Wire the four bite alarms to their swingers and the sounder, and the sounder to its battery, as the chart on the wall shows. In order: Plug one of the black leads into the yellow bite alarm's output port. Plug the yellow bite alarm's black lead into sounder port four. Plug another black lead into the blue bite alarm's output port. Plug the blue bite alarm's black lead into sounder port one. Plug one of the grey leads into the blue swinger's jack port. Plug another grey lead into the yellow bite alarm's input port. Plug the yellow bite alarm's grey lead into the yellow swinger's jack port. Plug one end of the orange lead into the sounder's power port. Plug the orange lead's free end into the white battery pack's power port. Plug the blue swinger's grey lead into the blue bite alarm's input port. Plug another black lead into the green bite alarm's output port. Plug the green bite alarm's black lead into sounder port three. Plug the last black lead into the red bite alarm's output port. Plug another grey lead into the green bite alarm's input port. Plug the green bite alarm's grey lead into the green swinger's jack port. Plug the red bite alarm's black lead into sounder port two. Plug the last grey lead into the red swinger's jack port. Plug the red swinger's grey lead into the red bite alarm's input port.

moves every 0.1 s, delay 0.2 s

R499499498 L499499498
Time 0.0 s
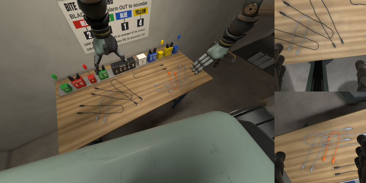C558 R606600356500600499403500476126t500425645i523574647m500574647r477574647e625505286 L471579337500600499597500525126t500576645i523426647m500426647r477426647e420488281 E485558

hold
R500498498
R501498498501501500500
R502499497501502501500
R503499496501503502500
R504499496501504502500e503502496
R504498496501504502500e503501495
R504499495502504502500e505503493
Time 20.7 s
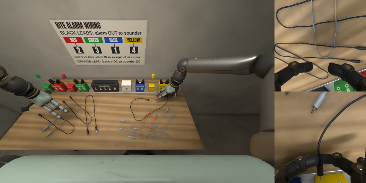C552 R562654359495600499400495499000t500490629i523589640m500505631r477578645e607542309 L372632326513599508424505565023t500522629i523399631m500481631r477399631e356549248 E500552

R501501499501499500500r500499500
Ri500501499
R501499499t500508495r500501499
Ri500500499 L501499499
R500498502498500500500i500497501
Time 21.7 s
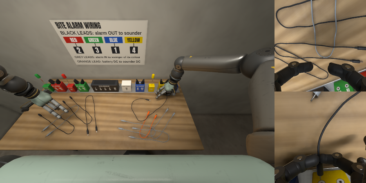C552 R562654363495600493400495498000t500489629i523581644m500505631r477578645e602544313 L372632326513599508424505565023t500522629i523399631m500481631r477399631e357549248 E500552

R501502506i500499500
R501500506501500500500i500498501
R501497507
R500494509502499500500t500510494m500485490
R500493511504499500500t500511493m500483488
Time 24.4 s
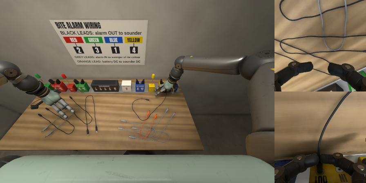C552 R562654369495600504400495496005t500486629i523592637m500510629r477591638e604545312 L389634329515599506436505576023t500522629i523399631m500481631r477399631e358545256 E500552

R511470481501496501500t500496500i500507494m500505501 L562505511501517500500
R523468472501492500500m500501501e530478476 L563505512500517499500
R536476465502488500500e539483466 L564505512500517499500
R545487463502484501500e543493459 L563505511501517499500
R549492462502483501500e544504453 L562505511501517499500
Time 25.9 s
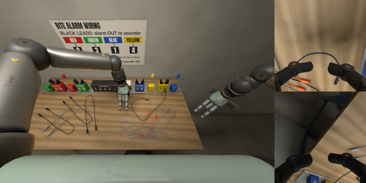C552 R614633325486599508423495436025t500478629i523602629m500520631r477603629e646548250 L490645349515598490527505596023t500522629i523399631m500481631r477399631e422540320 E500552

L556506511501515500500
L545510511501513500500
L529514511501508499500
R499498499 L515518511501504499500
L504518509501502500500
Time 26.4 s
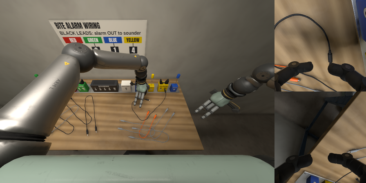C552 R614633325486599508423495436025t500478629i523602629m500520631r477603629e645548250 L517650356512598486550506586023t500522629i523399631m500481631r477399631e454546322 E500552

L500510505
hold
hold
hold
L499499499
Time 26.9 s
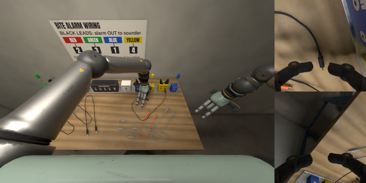C552 R614633325486599508423495436025t500478629i523602629m500520631r477603629e646548250 L519655358512598487552505585023t500522629i523399631m500481631r477399631e459550321 E500552

hold
R498499500
hold
R498498499
hold
hold
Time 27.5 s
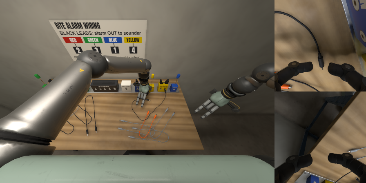C552 R614633325486599508423495436025t500478629i523602629m500520631r477603629e645548250 L519655358512598487552505585023t500522629i523399631m500481631r477399631e459550321 E500552

hold
L500506497t500497500i500498498m500502500r500498498
L501512495t500497499i500499499m500504498r500499499
L501514495t500499500i500498498m500501500r500498498
L500512497t500499499m500502499
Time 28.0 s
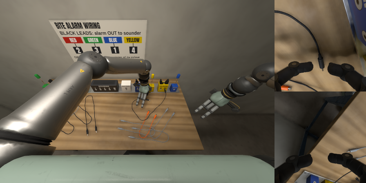C552 R614633325486599508423495436025t500478629i523602629m500520631r477603629e645548250 L520658358512598487552505585020t500520629i523400632m500482630r477400632e460552321 E500552

L499511497t500496498i500499499m500507497r500499499
L499510498t500498501i500497497m500502501r500497497
L499506499t500496501m500503501
Lt500497501m500502502
Lt500496501m500504501
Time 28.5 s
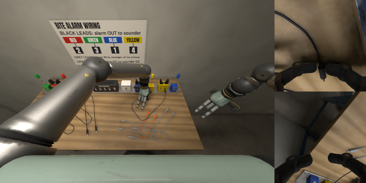C552 R614633325486599508423495436025t500478629i523602629m500520631r477603629e645548250 L520664357512598487552505585013t500517628i523401632m500486630r477401632e461556321 E500552

Lt500496500m500505500
Lt500496500m500505500
Lt500500499m500501499
Lt500495496i500498498m500509494r500498498
Lt500491493i500501501m500516488r500501501
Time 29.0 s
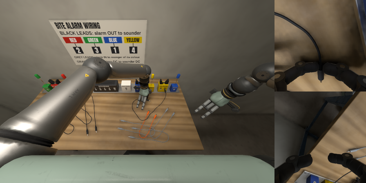C552 R614633325486599508423495436025t500478629i523602629m500520631r477603629e645548250 L520664357512598487552505585004t500513629i523401632m500491631r477401632e461556321 E500552

Lt500493495i500505504m500512492r500505504
Lt500491496i500507505m500513493r500506505
Lt500491496i500508506m500514492r500506505
Lt500490495m500515491r500505504
L499500499500500499500t500488493m500518488
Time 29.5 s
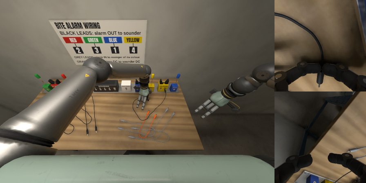C552 R614633325486599508423495436025t500478629i523602629m500520631r477603629e645548250 L520664357512598487552506585000t500511628i523404635m500494629r477407637e462556321 E500552

Lt500487492i500507505m500520485
L499498499t500486491m500522484r500501501
L499489499
L499477500i500507505
L497461499501498500500t500489494i500505503m500518488r500501500
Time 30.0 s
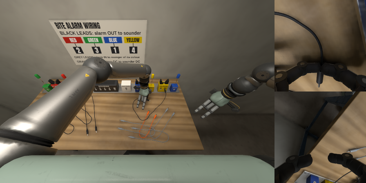C552 R614633325486599508423495436025t500478629i523602629m500520631r477603629e645548250 L520662357512598486552506585000t500510628i523408638m500494630r477411640e461555321 E500552

L492453498501494500500t500492496i500505503m500513492r500502501
L479466498501485501500t500493497i500502501m500512493r500502501e472475503
L467487498500477502500i500502501r500503502e465489503
L461497498500472502500t500492496i500501500r500502501e459501502
L461501498500471502500t500492495i500500499m500513491r500501500
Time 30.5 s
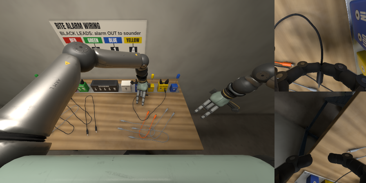C552 R613633325486599508423495436025t500478629i523602629m500520631r477603629e645548251 L512646357513599491532505595000t500511629i523414642m500494631r477414641e446543323 E500552

L461501498500471503500t500491495i500500499m500514491r500498499
L462501498499472503500t500491494m500515490r500499499
L463500498499472503500t500490494m500516489
L462501498499472503500r500499499
L461501498499471503500t500489493m500517488r500501500
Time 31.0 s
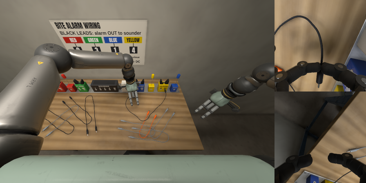C552 R614633325486599508423495436025t500478629i523602629m500520631r477603629e646548250 L491646357511599497478505597000t500510629i523415641m500494631r477414642e426545322 E500552

L461501498498471503500
L461501499498471503500i500501501m500519487r500502501e476502493
L462501499498472502500e476501492
L462501498498472502500t500488492i500502501m500520486r500502501
L462501498498472502500t500487492i500502501m500521485r500503501
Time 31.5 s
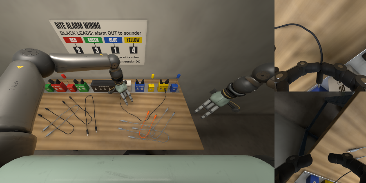C552 R614633325486599508423495436025t500478629i523602629m500520631r477603629e646548250 L471647357507600499430506571000t500510629i523416642m500494631r477415642e410547317 E500552

L462501498497472502500
L462501499497472501500t500486490i500502501m500522483r500502501
L463501500498473501500
L466503500498475501500t500485490i500503502m500524482r500502502
L473509505498480501500
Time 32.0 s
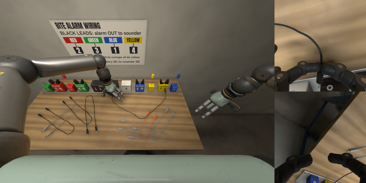C552 R614633325486599508423495436025t500478629i523602629m500520631r477603629e646548250 L450648357505600497403506525000t500510629i523418643m500494631r477419643e397550311 E500552

L482514510498487500500t500485489i500503501m500524481r500503501
L492516513499494500500t500487492i500503501m500520486
L497515512500498500500t500491494i500504502m500515490r500503501
L499508507t500492495i500502501m500513492r500502501
L499502501
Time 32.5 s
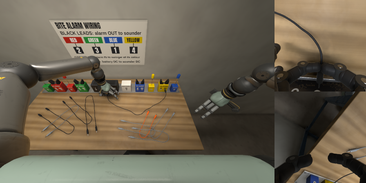C552 R614633325486599508423495436025t500478629i523602629m500520631r477603629e646548250 L442655362506600495400506503000t500510629i523423645m500494631r477422645e397555311 E500552

L499499499501500500500i500499500
hold
Lr500499500
L501495500499499500500
L503491502498498500500
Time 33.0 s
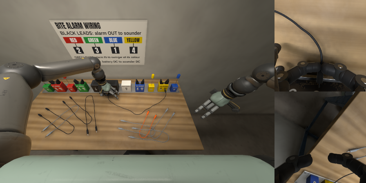C552 R614633325486599508423495436025t500478629i523602629m500520631r477603629e646548250 L442656363505600496400506503000t500510629i523422646m500494631r477423646e398555311 E500552

L502493503
L500497502
L500500503
L499502505
L499502506
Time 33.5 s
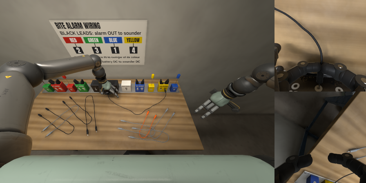C552 R614633325486599508423495436025t500478629i523602629m500520631r477603629e646548250 L443654365505600494400505501000t500510629i523422646m500494631r477423646e400554312 E500552

L499499506e508498503
L500496506501501500500e508494505
L501494508502502500500t500490494i500499499m500515490e507496504
L500494509504502500500t500489493m500517488
L499496510507501500500t500487491i500500499m500520485
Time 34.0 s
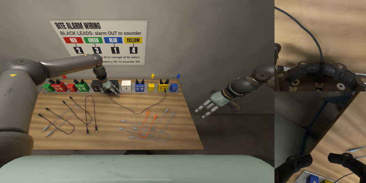C552 R614633326486599508423495436025t500478629i523602629m500520631r477603629e646548251 L443654368505600494400505503000t500510630i523422646m500494632r477423646e403554314 E500552

L499496511509500499500t500486490m500522483
L500495510510499499500t500484489m500524481
L500495509t500483488m500525480
L500495508
L500496503501501500500
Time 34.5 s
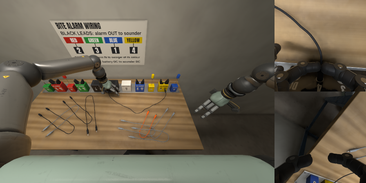C552 R614633326486599508423495436025t500478629i523602629m500520631r477603629e646548251 L443654370505600505400505503000t500510630i523423645m500493632r477423646e398554312 E500552

L500498498499501500500
L500499497
L500498497
hold
hold
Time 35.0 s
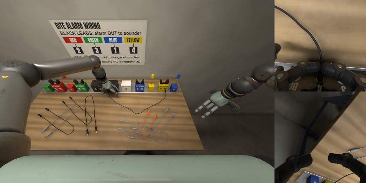C552 R614633325486599508423495436025t500478629i523602629m500520631r477603629e646548250 L443654369505600504400505504000t500510630i523423645m500493632r477423646e398554311 E500552

Lr500500499
Lt500490492i500493497m500517486r500493496
Lt500501497i500484492m500501495r500483490
Lt500510499i500480488m500488498r500477486
L499499498t500512500i500484489m500486499r500483489
Lt500511500i500489491m500486501r500489492
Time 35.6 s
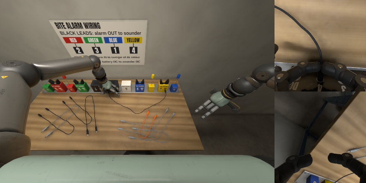C552 R614633325486599508423495436025t500478629i523602629m500520631r477603629e646548250 L444654369505600504400505504001t500511629i523412640m500493630r477412640e398553311 E500552

Lt500506500m500494501
Lt500502499
hold
Lr500498498
hold
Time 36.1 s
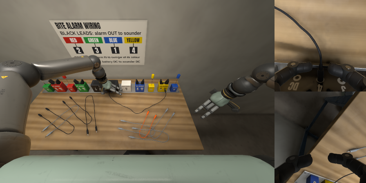C552 R614633325486599508423495436025t500478629i523602629m500520631r477603629e646548250 L443654369505600504400505504025t500522628i523398629m500480631r477399631e398554311 E500552

hold
L499497498
L499489493500501500500
L498481486500503500500
L496480478500511500500
L492485471501521499500
L489492470501527499500
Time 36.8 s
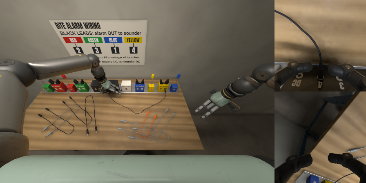C552 R614633325486599508423495436025t500478629i523602629m500520631r477603629e646548250 L443648365505600504400505508025t500522628i523398629m500480631r477399631e393550308 E500552

L488498472501529500500e481492485
L489501473501530500500e484492486
L489501473501530499500
L489501473500529499500
L489501472500530499500
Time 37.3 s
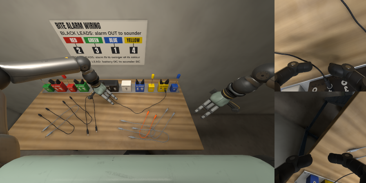C552 R614633325486599508423495436025t500478629i523602629m500520631r477603629e646548250 L438646350508600504418504557025t500522628i523398629m500480631r477399631e381546298 E500552

L489501472500530499500
L488501473501530498500
L489501473501530498500
L489501473500529499500
L489501473500529499500e492497487
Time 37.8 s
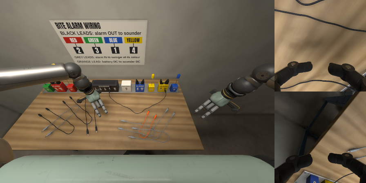C552 R614633325486599508423495436025t500478629i523602629m500520631r477603629e646548251 L432647335511599500462504593025t500522628i523398629m500480631r477399631e372546288 E500552

L489500474500529499500
L489500473499530499500
L490501473499530499500
L490501473499530498500
L489501472499530498500
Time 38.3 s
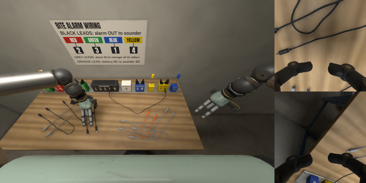C552 R614633325486599508423495436025t500478629i523602629m500520631r477603629e646548251 L426647321511599493518505598025t500522628i523398629m500480631r477399631e367545280 E500552

L489501474499529499500
L489501474499529499500e496498491
L490501473499530499500
L490502474499529499500
L491506477499525500500
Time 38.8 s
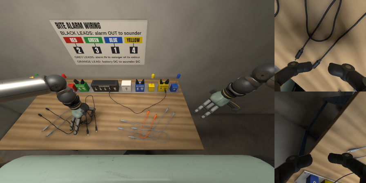C552 R614633326486599508423495436025t500478629i523602629m500520631r477603629e646548251 L420648307508599486568505573025t500522628i523398629m500480631r477399631e363546273 E500552

L494512482499519500500
L496517489499511500500
L498519495499505500500
L499512498500502500500
hold
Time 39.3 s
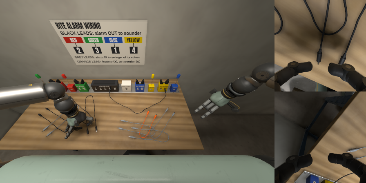C552 R614633326486599508423495436025t500478629i523602629m500520631r477603629e646548251 L417654298503598482589505544025t500522628i523398629m500480631r477399631e363549272 E500552

hold
hold
hold
hold
L499500500
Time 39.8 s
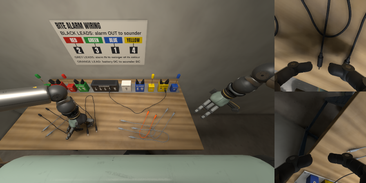C552 R614633326486599508423495436025t500478629i523602629m500520631r477603629e646548251 L416656297503598482590505543025t500522628i523398629m500480631r477399631e363549272 E500552

L498500500
hold
hold
hold
L500506499t500497501m500503500r500498498
Re500500502 L500512498t500497499i500501501m500505498r500499499e501508502
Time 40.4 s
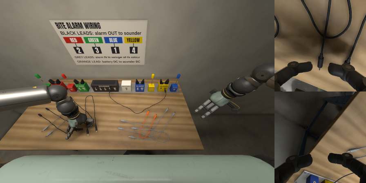C552 R614633326486599508423495436025t500478629i523602629m500520631r477603629e646548251 L416656297503598482590505543025t500522628i523398629m500480631r477399631e363549272 E500552

L499513497t500499500i500499500m500501500r500498498
L499511498m500502499r500498498
L499510499t500495498i500504503m500508497r500500499
L499509499t500500501i500501500m500501501r500498498
L499506499t500497501m500502502r500497497
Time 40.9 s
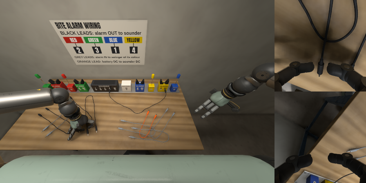C552 R614633326486599508423495436025t500478629i523602629m500520631r477603629e646548251 L416662297503598482590505543019t500520628i523397629m500483630r477400632e364552273 E500552

L500502499t500497501i500497498m500503502
Lt500496501
Lt500496501m500505500
Lt500496500m500505500
Lt500496500m500505500
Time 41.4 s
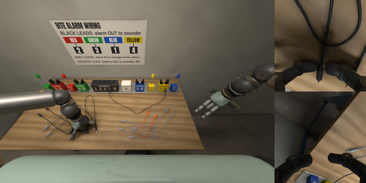C552 R614633326486599508423495436025t500478629i523602629m500520631r477603629e646548251 L416664297503598482590505543009t500516629i523396628m500489631r477402633e363553274 E500552

Lt500496500m500505500
Lt500498499i500501501m500505497
Lt500493495i500503503m500513490r500499499
Lt500488491i500506505m500521483r500502502
Lt500485490i500508506m500523483r500505504
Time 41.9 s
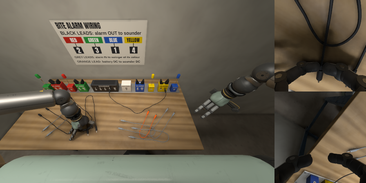C552 R614633326486599508423495436025t500478629i523602629m500520631r477603629e646548251 L416664297503598483590505543002t500513629i523397629m500493631r477402633e364553274 E500552

L500500499t500489494m500517489r500506504
Lt500492496m500513493r500506504
Lt500495498i500506505m500510495r500504503
Lt500497499i500506505m500506497r500503502
Lr500499499
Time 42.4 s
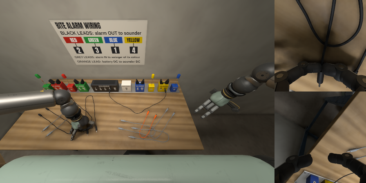C552 R614633326486599508423495436025t500478629i523602629m500520631r477603629e646548251 L416664297502598482590506543000t500511628i523401632m500494630r477409638e364553274 E500552

Lr500496497
Lt500496498i500504503m500508496r500497497
Lm500507496r500499499
Lm500506497
Lt500497499r500498499
